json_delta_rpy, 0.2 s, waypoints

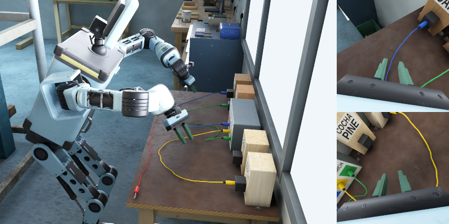R 551 -175 90, 55 -32 -77, -67 -72 -18, 30. L 544 412 87, 38 44 -81, 68 -73 -7, 30. Base. Camera 598 -1494 879, -9 89 -45, 99 11 2

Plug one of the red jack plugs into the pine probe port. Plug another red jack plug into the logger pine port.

{"right": {"position": {"x": -32.9, "y": -47.2, "z": 0.1}, "rotation": {"roll": -1.4, "pitch": 1.6, "yaw": -9.0}}, "left": {"position": {"x": -31.8, "y": -11.8, "z": -1.0}, "rotation": {"roll": -0.6, "pitch": -0.4, "yaw": 8.5}}, "base": {"forward": 0.2, "left": 0.0, "turn_left": 0.0}}
